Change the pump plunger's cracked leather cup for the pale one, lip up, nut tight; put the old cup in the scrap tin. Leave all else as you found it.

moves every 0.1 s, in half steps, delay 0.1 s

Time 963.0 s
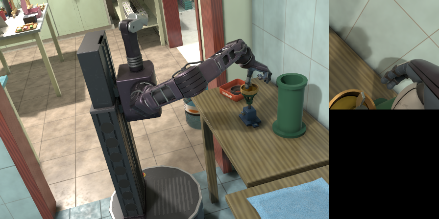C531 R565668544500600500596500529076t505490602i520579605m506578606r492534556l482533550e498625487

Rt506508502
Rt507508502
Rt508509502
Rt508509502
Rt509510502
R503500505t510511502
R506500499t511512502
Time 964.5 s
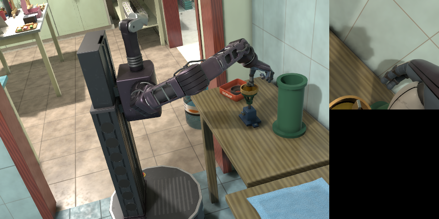C531 R568668545500600500595500530057t515509605i520579605m506578606r492534556l482533550e499625488

R474500512t500488499
R474500520t502485499
R481498525t505484499
R487498528t506487499
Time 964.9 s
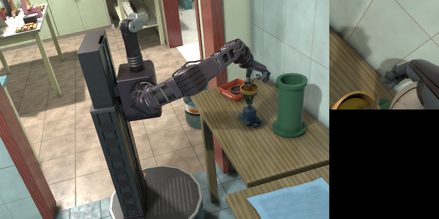C531 R564668546500600500595500530060t509506605i520579605m506578606r492534556l482533550e498624487

R495498528t506492499
R501498527t507495499
R508498526t507498499
R514500523t506501500
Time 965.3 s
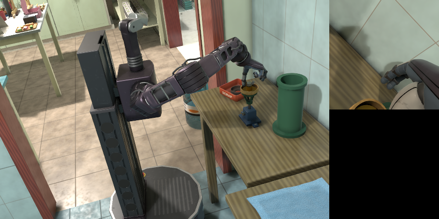C531 R563668551499600500595500530072t511494604i520579605m506578606r492534556l482533550e499623490

R519500518t505503500
R522500512t504504501
R523500506t504505501
R522500500t503506501
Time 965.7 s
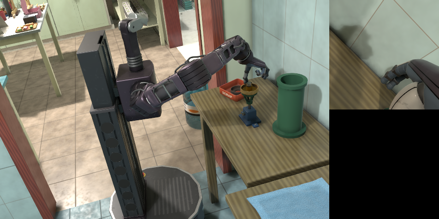C531 R566668554499600500595501530072t514494603i520579605m506578606r492534556l482533550e502623493

R521500494t502507501e503500505
R521500487t500507501
R517500483t499507501
R512502480t497508501
